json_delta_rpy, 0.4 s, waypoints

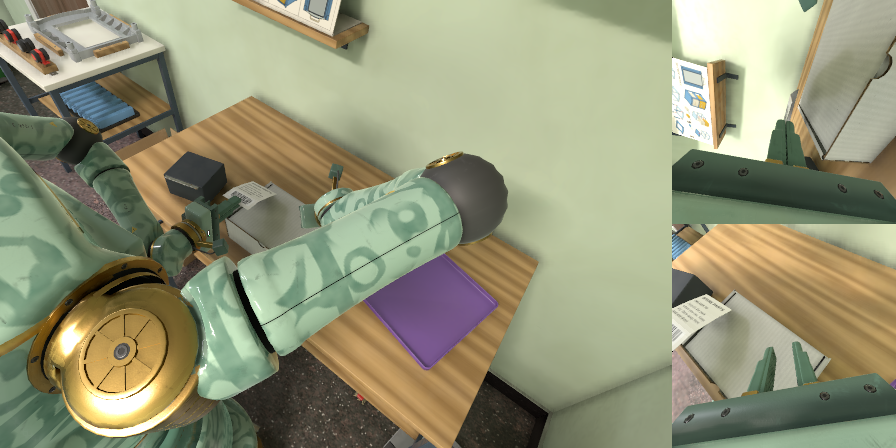R 526 -145 144, 48 42 -77, 67 -74 1, 24. L 442 34 148, 99 -2 -13, -13 1 -99, 0. Base. Camera 31 -388 779, 59 24 -77, 49 -87 11

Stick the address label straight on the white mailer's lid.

{"right": {"position": {"x": 0.0, "y": 0.1, "z": 0.1}}, "left": {"position": {"x": 0.4, "y": -89.0, "z": -13.8}, "rotation": {"roll": 0.0, "pitch": -0.1, "yaw": -5.2}}, "base": {"forward": 0.3, "left": -0.3, "turn_left": 0.1}}
